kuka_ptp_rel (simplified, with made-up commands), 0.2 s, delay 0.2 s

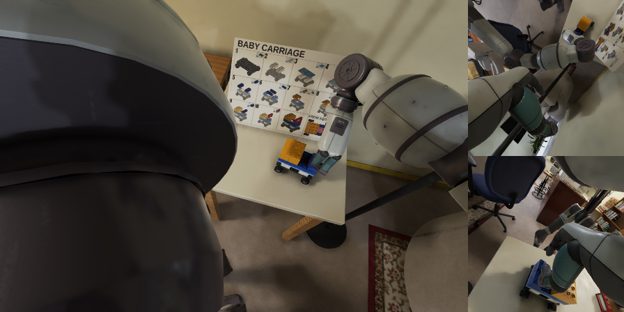R joints 94 -9 -98 75 105 -110 -132, 483 227 876, -5 -4 -100, -75 -66 6, 13, tips 24 35 133, 26 81 136, 9 55 86. L joints 21 131 19 121 -42 43 58, 613 270 1408, 90 -3 -44, 36 63 69, 53, tips 22 -8 153, 21 -108 154, 9 -54 93. Torso joints 496. Base. Head 67 62. Camera 130 60 1445, 18 44 -88, 92 -38 0

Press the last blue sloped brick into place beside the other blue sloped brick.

R: PTP_REL {A1 0.01, A2 0.03, A3 0.00, A4 0.07, A5 0.01, A6 0.02, A7 0.05}
R: GRIP(13.1)
R: SET_thumb({thumb_x -0.6, thumb_y -0.5, thumb_z 1.4})
R: SET_index({index_x -1.0, index_y 2.1, index_z 2.0})
R: SET_middle({middle_x -1.0, middle_y 0.4, middle_z 2.1})
L: PTP_REL {A1 0.05, A2 0.01, A3 -0.01, A4 0.04, A5 0.00, A6 0.00, A7 0.03}
L: GRIP(53.4)
